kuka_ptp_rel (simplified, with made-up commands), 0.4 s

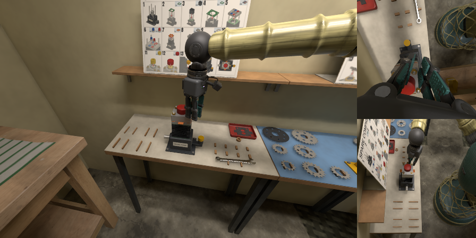R joints 135 35 69 114 -55 -82 16, 593 -49 221, 1 1 -100, -81 58 0, 19. Torso joints 442. Camera 138 2 509, 82 2 -57, 2 -100 0

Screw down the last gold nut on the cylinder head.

PTP_REL {A1 -5.42, A2 1.13, A3 5.73, A4 -1.64, A5 -2.94, A6 -4.46, A7 -36.74}
